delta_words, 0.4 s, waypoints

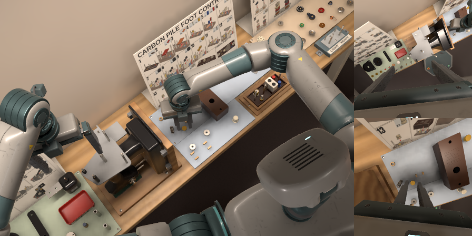R -81 1225 568, 0 100 0, 99 0 17, 30. L -338 861 321, 0 100 0, 94 0 33, 128. Base. Camera 1260, -8 90 44, 100 9 0

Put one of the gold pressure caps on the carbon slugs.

R down 16 L right 0 tipaway 0 B500500500
